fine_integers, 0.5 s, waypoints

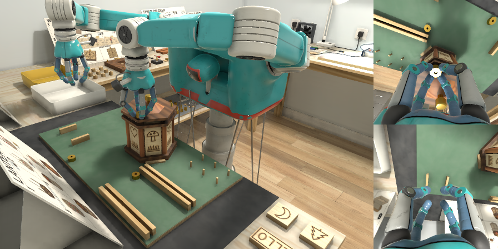R 497 -215 206, -1 0 -100, 60 80 -1, 30, tips 0 -22 123, 21 0 123, 0 22 123, -21 0 123. L 437 61 174, 0 0 -100, 91 -41 0, 17, tips 0 17 123, 17 0 123, 0 -13 123, -14 0 123. Base. Camera 836 662 524, -61 -63 -48, -73 68 2
49681,-21534,20619,-9835,-29723,76,3010,0,-2181,12304,2147,0,12309,0,2169,12328,-2121,0,12321,43739,6139,17410,-26381,-17039,18,1737,0,1748,12251,1667,0,12340,0,-1329,12274,-1365,0,12307,0,0,0

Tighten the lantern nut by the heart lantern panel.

49720,-21572,20559,-9830,-29718,75,3026,0,-2153,12356,2186,0,12362,0,2196,12362,-2143,0,12338,43881,6062,17289,-31421,-336,30,241,0,1360,12100,686,0,11945,100,-533,11881,-602,0,12000,2,0,1
